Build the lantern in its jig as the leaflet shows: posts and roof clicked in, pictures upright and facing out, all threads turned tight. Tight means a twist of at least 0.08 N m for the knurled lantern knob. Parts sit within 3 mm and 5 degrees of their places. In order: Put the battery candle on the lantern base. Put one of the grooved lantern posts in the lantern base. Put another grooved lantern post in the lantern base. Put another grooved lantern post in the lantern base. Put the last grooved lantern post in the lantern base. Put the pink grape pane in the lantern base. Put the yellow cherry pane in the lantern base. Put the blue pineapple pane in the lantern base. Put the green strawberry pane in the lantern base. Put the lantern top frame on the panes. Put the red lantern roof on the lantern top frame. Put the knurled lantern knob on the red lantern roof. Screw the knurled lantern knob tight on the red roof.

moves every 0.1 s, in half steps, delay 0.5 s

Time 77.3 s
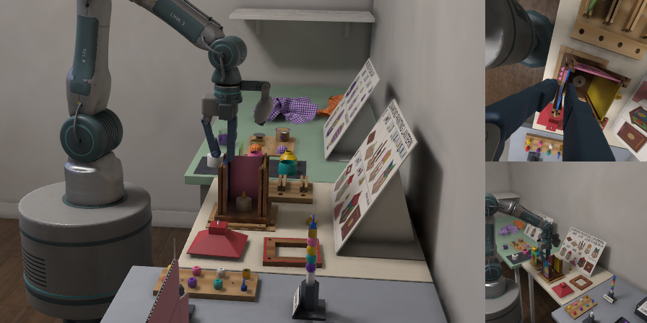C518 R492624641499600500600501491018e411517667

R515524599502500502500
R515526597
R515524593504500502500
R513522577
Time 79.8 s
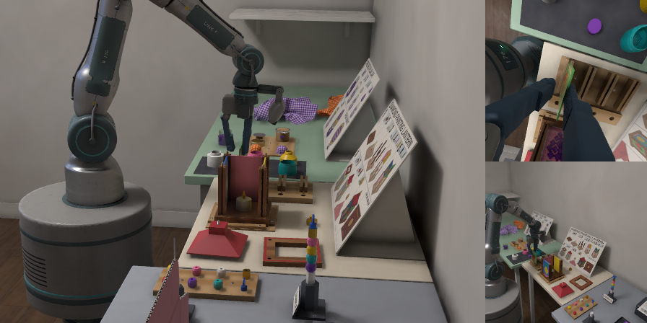C518 R500638693494600500599506491020e427519675

hold
R500470498
R502442496500498500500
R500430480500486498500
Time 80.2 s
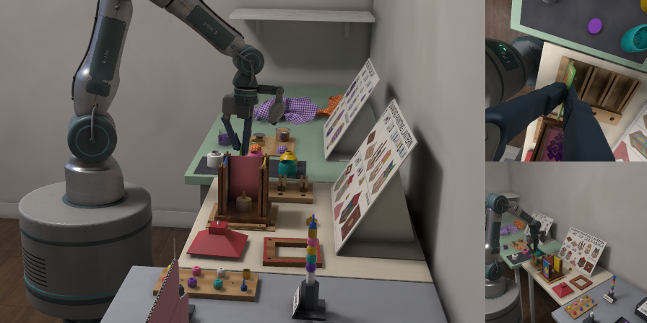C518 R500638693494600500599506491002e427519675

R499432464500470498500
R497430446498456498500
R499426434498448498500
R498424429500444498500
R497424428500444500500
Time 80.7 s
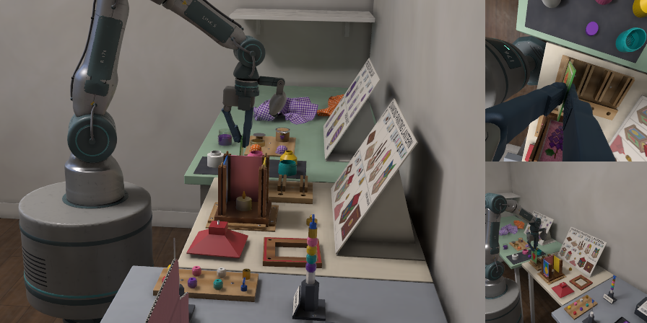C518 R501631692494600501600506493002e424519674

R497428427498442499500
R497434424498438499500
R498444415498436499500
R498456408498438499500
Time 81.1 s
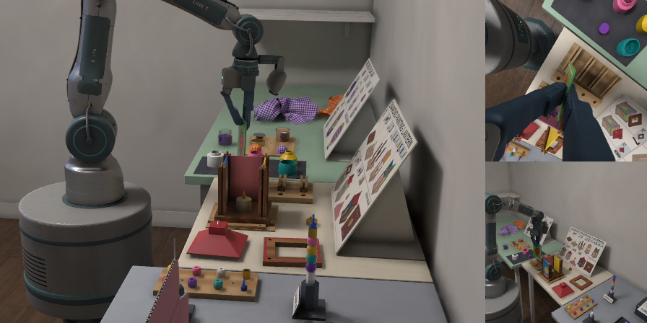C518 R501615680496600499596504527002e416517671

R498474402500440500500
R499490399500442500500
R498502400500444500500
R499506405499448498500
